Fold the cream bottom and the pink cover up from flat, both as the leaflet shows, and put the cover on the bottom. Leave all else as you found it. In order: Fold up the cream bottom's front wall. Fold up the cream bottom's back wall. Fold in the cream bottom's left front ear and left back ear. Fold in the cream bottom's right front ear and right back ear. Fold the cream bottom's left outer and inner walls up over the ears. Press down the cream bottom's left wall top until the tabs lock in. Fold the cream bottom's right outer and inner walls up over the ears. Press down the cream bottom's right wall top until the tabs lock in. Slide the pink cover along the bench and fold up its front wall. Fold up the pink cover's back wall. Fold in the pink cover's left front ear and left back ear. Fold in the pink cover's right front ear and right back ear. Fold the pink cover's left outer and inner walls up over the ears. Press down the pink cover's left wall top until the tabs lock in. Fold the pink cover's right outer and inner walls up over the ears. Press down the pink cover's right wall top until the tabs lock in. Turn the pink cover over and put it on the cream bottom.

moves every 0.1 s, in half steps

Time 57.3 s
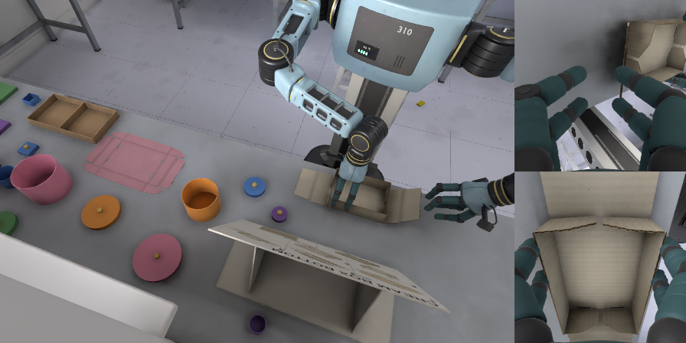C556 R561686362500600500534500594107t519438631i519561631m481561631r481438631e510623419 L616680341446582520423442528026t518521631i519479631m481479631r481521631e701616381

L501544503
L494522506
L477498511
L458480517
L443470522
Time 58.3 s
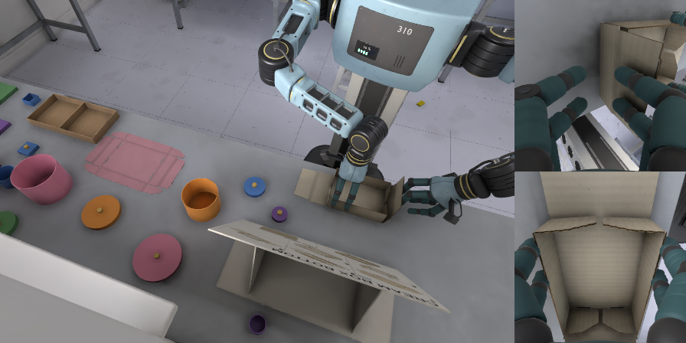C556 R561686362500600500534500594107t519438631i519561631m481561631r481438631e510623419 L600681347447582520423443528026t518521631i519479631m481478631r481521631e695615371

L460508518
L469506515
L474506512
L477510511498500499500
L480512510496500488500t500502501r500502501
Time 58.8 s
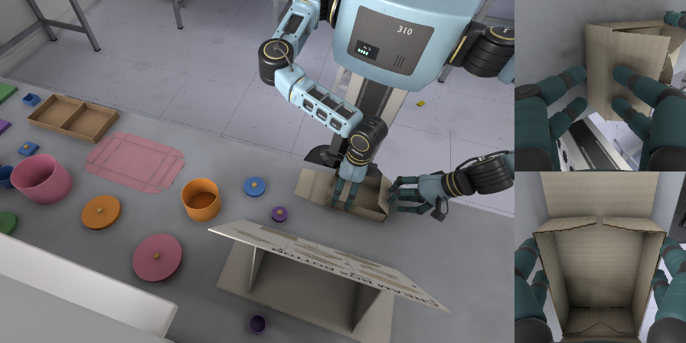C556 R561686362500600500534500594107t519438631i519561631m481561631r481438631e510623419 L594683350446582520423443528024t518519630i519479631m481478631r481520630e691614367

L480512510492500476500t500503501
L477510511484500454500t500504501
Rt500512502m500474503 L475510510477500434500
L473516510472500424500t500502501e367468408
L476522506472498424500e352466414
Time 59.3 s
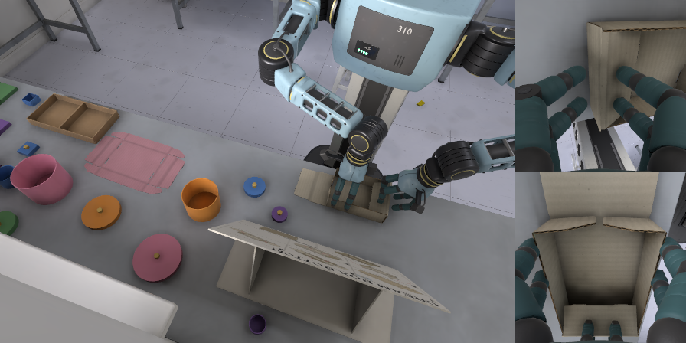C556 R561686362500600500534500594107t519438630i519561631m481561631r481437631e510623419 L590685351477597510409475533028t518523631i519479631m481478631r481522631e679612356

L484520503477498445500r500499500
L493512502484498467500
L499504502491500484500t501499500
L502502501t501498500
hold
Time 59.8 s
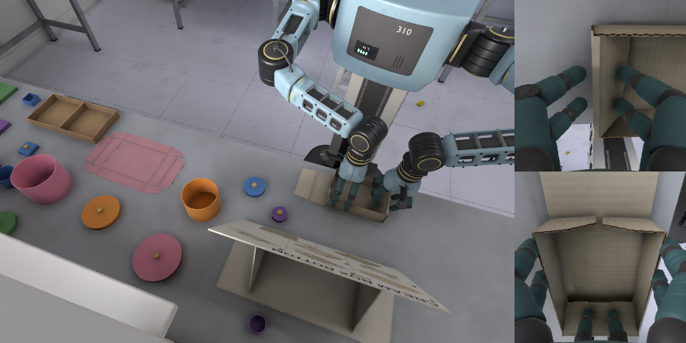C556 R561686362500600500534500594107t519438630i519561631m481561631r481437631e510623419 L589687352495600502406495534028t519523632i519479631m481478631r481522631e664608348

Lt500498499
hold
Rt500509502i500484503m500481503r500517503 Li500504500m500505500
Rt500503501i500495502m500494502r500506502 L503502499499500497500r500501500
Rt500499500i500501500m500501500r500499500 L504504499499500496500i500504500m500505500
Rt500497500i500503500m500503500r500497500 L504504499498500495500i500504500m500505500
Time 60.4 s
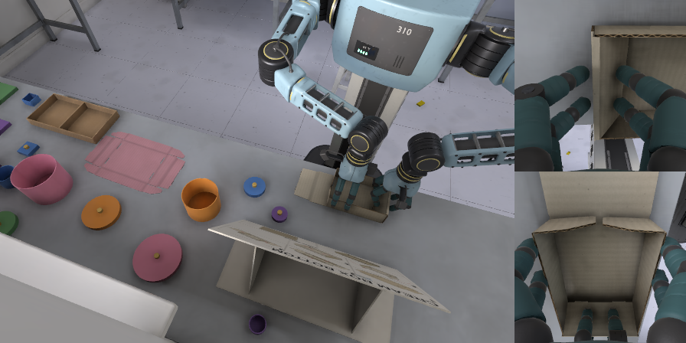C556 R561686362500600500534500594109t519437630i519562631m481562631r481436630e510623419 L589687351496600501406496534024t519522631i519482631m481482631r481522631e663608348

Rt500495500i500505500m500505500r500496500 L504506499498500495500i500504500m500505500
Rt500495500i500506499m500505499r500495499 L504508499t499500500i500504500m500505500
Rt500498500i500504499r500497499 L504508501499500496500i500504500m500499500
Rt500501501i500501500m500501500r500501501 L504508501i500504500m500499500
Rt500504502i500493503m500494503r500506503 L501508503499500497500i500502500
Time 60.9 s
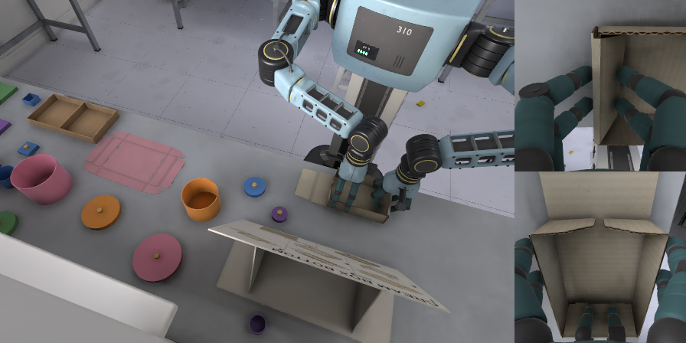C556 R561686361500600500534500594111t519431630i519569630m481568630r481431629e510624419 L590689351499600501406499534019t518522631i519487631m481486631r481523631e662608348

Rt500507502i500486504m500485505r500512504 Lt500490497i500514494m500517493r500484495
Rt500507502m500485504 Lt501479492i500527484m500531483r500469486
Rt500503501i500493502m500492502r500506502 Lt501473487i500536474m500537474r500462478
Rt500501500i500498501m500496501r500503501 Lt500480489i500532476m500532476r500469481
Rt499500500i500501500m500498501r500501501 Lt500485492m500530478r500473484
Rt500499500m500499500r500501500 Li500529478
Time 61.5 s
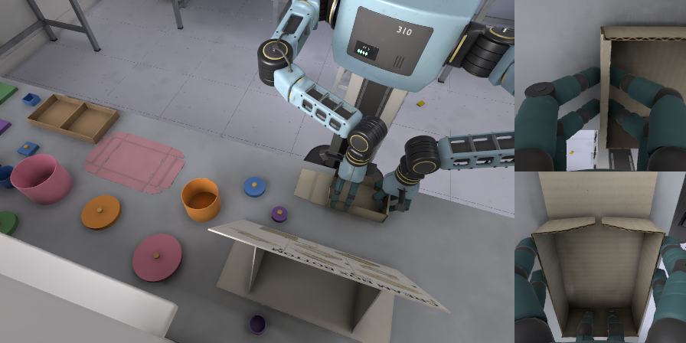C556 R561686362500600500534500594111t519434631i519564632m481563632r481434631e510623419 L590690351500600500406500534000t519511627i519495628m481495628r481511628e662609348

Rt500499500i500501500m500499500r500500499 L499498504500500500500t500486493i500527481m500527481r500475485
Rt500499500m500500499 L501504503499500497500t500489495i500523485m500524484r500478488
Rm500500501r500499500 L506510500496500492500t500490496i500521487m500521487r500481490
Ri500501499 L509514499495500490500t500491496i500519488m500520488r500483491
Rt500499499m500499500 L511518498496500488500t500492497i500518489m500518489r500484492
Rt500501500m500502499r500501501 L511524498496500488500t500492497i500517490m500517490r500484493
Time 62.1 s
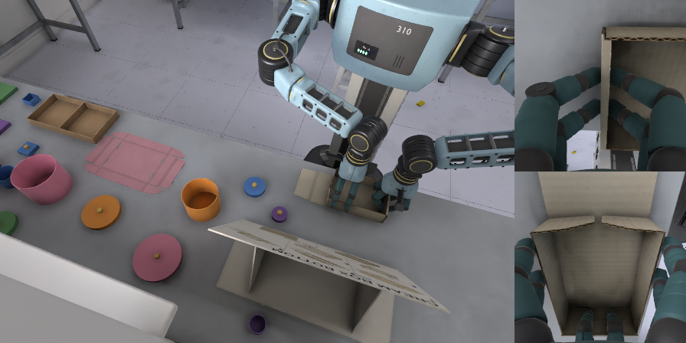C556 R561686362500600500534500594111t519432630i519565631m481564632r481432630e510623419 L591691351504600498406504534001t519513628i519496627m481496627r481513628e660609347

L511526498t500492497i500515491m500516491r500484493
Ri500498501m500498500r500502501 L511528498498500493500
Rt500501501 L511528498t500492497
Li500514492m500514492r500484493
Li500513493
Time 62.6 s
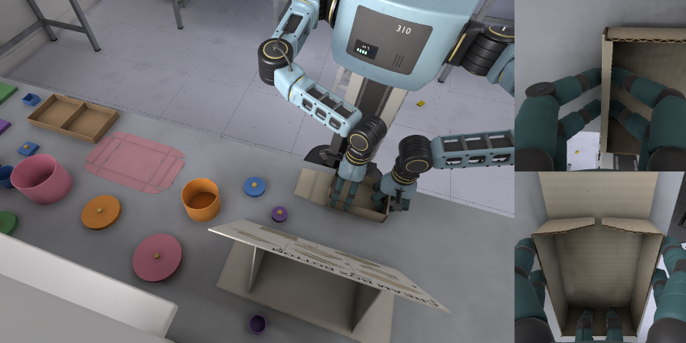C556 R561686362500600500534500594111t519433630i519564632m481563631r481433631e510624419 L591691351507600497406507534001t519514628i519497626m481497626r481514628e659609346

hold
hold
L511528498
L514532496
hold
hold
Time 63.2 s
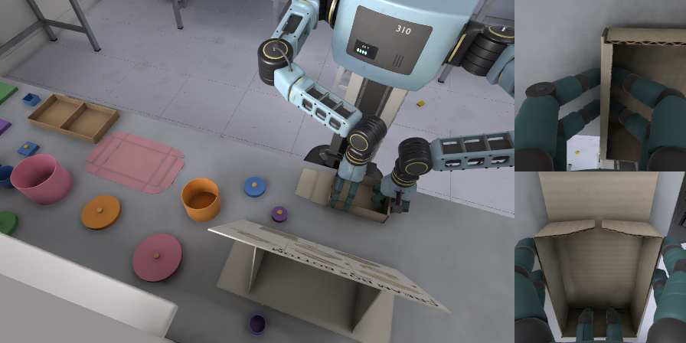C556 R561686362500600500534500594111t519433631i519564632m481563631r481433631e510624419 L592693350507600497406508534001t519514628i519497626m481497626r481514627e659609347

hold
Lt500493498r500486495
L504516501
hold
hold
L502504501501500503500t500494499i500513493m500514493r500488496
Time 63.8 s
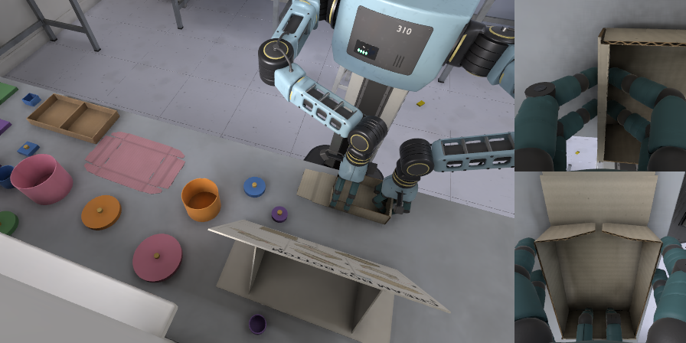C556 R561686362500600500534500594111t519433631i519564632m481563631r481433631e510624419 L593693350507600497406508534001t519512627i519496627m481495627r481512626e659610347

Rt500504501i500495501m500493501r500506502 L499494502504500508500t500497499i500506497m500506497r500494498
Rt500508502i500488503m500487503r500513504 L497486501504500512500t500501500i500499500m500499500r500501500
Rt500512503i500481504m500480504r500519505 L497482503504502512500i500498500m500499500
Rr500519505 L497482503
Rt500510503m500480504 L497486503502500505500
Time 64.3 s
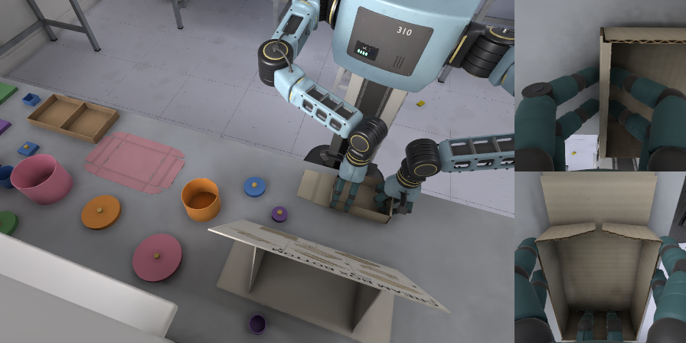C556 R561685361500600500534500594109t519436631i519561632m481560632r481435631e510623419 L592692350501600499406501535006t519514627i519492628m481492629r481514627e663610348

L497488503i500502499
Rm500481503 L497486501
L499486502i500503499
L499486502i500504498m500503498
L499490504m500504498
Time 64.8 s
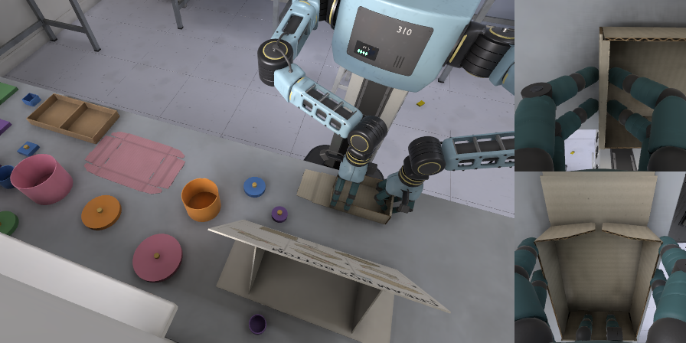C556 R561685361500600500534500594109t519436631i519561632m481560632r481435631e510623419 L592689350500600500406500534006t519514627i519492628m481492629r481514627e664609348

Li500504498
Li500504498m500504498
Li500505498
Lm500505497
hold
Lt500503504i500496502m500496502r500503504
Li500494503m500495503
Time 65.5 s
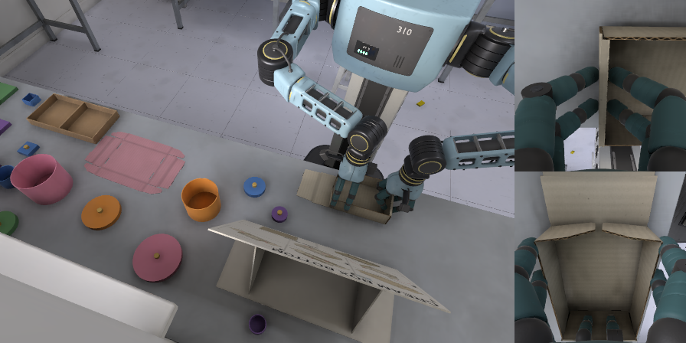C556 R561685362500600500534500594109t519436631i519561632m481560632r481435631e510623419 L592689350500600500406500534007t519515628i519492629m481491628r481514628e664609348

L499500502m500495502
Lt500497501m500497501r500499501
Lr500497501
L499502502t500495500r500496500
Lt500495500r500496500
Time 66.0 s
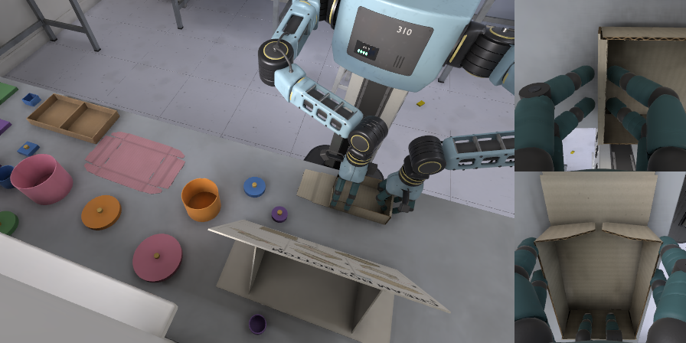C556 R561686362500600500534500594109t519436631i519561632m481560632r481435631e510623419 L592689350500600500406500534011t519513631i519487631m481487631r481514631e664609348

Lt500499500r500495500
Lt500501500r500496500
Lr500496500
Lt500489496i500515494m500514495r500486494
Lt500479489i500529483m500528484r500472483
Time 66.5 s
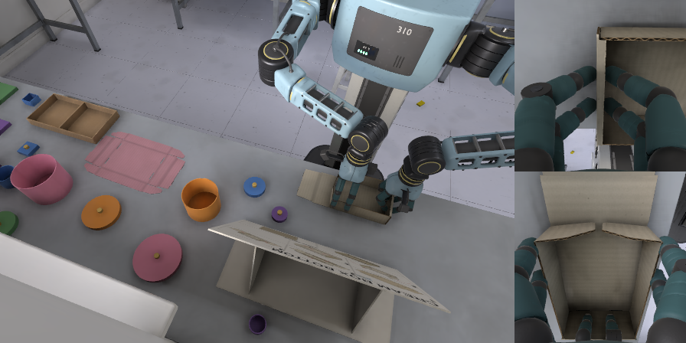C556 R561686361500600500534500594109t519436631i519561632m481560632r481435631e510623419 L592689350500600500406500534002t519509630i519491630m481491630r481509631e664609348

Lt500474484i500536474m500535475r500464472
Lt500476485m500533476r500465473
L502500501t500478487i500532477m500531478r500467476
L504504499497500497500t500480488i500530479m500529480r500469478
L509510499496500492500t500481489i500529481m500528482r500471480
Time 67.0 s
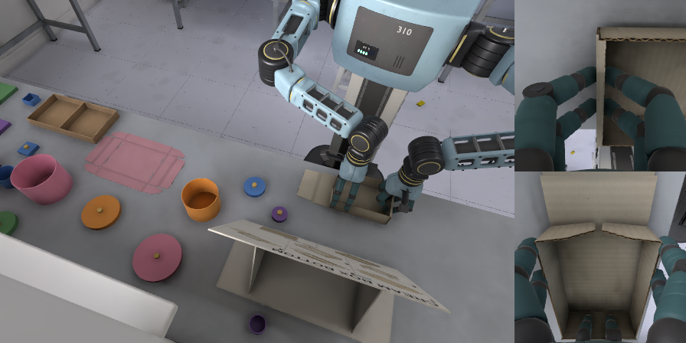C556 R561686361500600500534500594109t519436631i519561632m481560632r481435631e510623419 L592689350500600500406500534000t519508629i519492629m481492629r481508630e664609348

L511516498495500490500t500481490i500528482m500527483r500472481
L514520496496500488500t500482490i500527483m500526484
Rm500480504r500517505 L516524497496500488500i500526484m500525484r500472482
L516528497r500472482
L516532497499500491500m500524485r500472483
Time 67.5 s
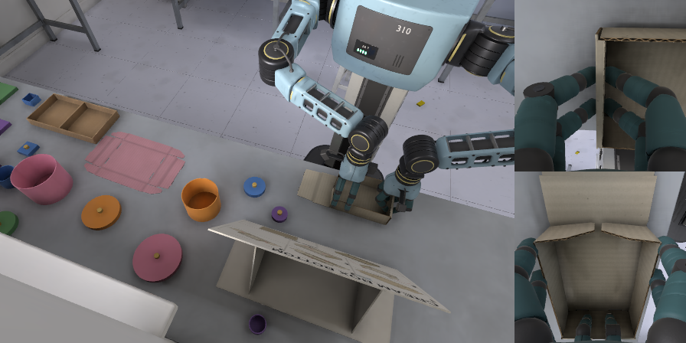C556 R561686362500600500534500594109t518435631i519560633m481559632r481434631e511623419 L592690349505600497406506535000t519509629i519493629m481493628r481509629e661609347

L516534497
hold
L516532497499498496500
Ri500485503m500482503r500519505
hold
hold
Lt500482492i500524486m500522487r500473485
Lt500483492i500523486r500474485
Li500522487m500521488r500475486
hold
Lm500520488
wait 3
Lt500484493i500521488m500520489r500476487
hold
hold
Li500520489m500518490r500477488
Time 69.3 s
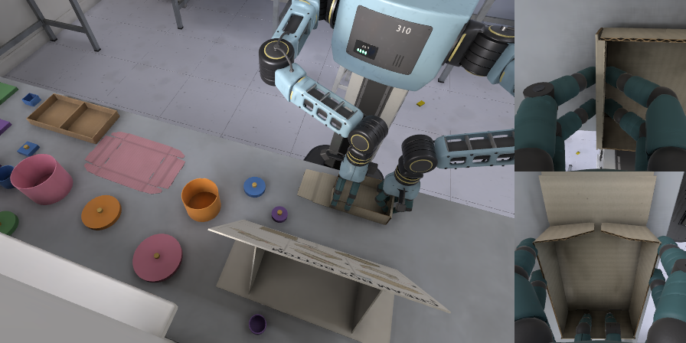C556 R561685362500600500534500594109t518435631i519560633m481559632r481434631e511624419 L592690349506600496406507535000t519509629i519493629m481493628r481509629e661609347

L514532496t500485494i500519490m500518491
Lm500517491r500478489
Li500518490
hold
Lt500486494r500479490
Lm500516492
Li500517491
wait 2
L506510500504500506500t500493498i500509496m500508497r500489496
L499494502506500513500t500499500i500501500m500501500r500501500e523498508
L497490503508500513500t500502500i500498500m500498500r500502500
Lt500504500i500496500m500496500r500503500
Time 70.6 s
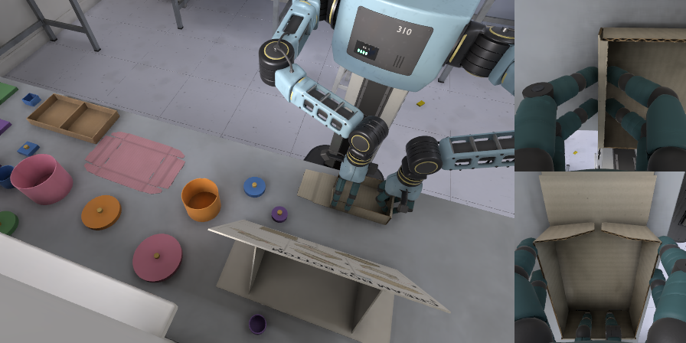C556 R561686361500600500534500594109t519435631i519560632m481559632r481434631e511624419 L592690349502600499406502535004t519512630i519492629m481492628r481512630e663609348

L496490505t500507500i500491501m500492501r500506500
L498490506t500509501i500489502m500490502r500509501
L499492504t500506501r500507501
Lm500494502r500504501
Li500497501
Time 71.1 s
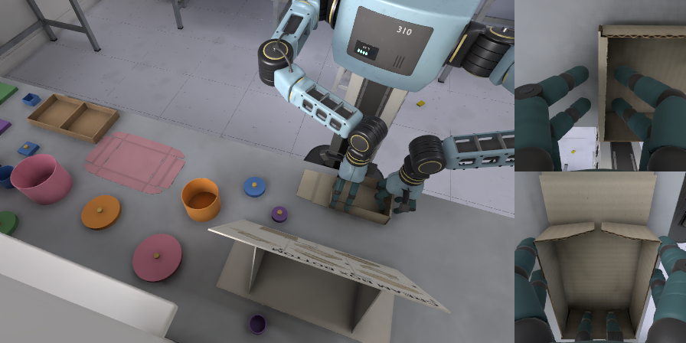C556 R561686362500600500534500594109t519435631i519560632m481559632r481434631e510623419 L592688350500600500406500535023t519521631i519481630m481482630r481520630e664608348

hold
hold
L501498503511502498500m500499500
L501496503524504492500
L502492501543506488500
L499490502555508483500
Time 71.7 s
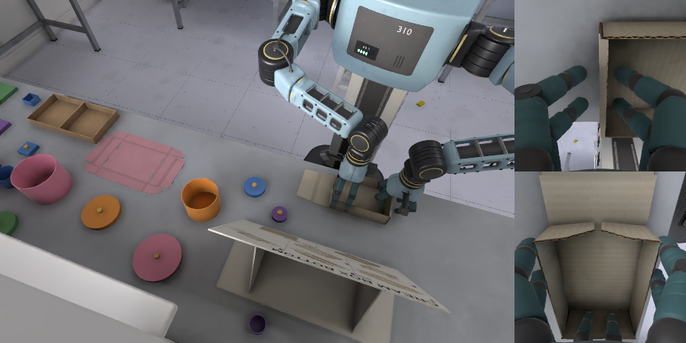C556 R561686362500600500534500594109t519435631i519560632m481559632r481434631e510623419 L592688350504599510407500536025t519521631i519480631m481479631r481521631e663609348

L499486502564510482500
L499486502568512482500
L499486504568512482500
L499488504568510482500
L496488505560510485500
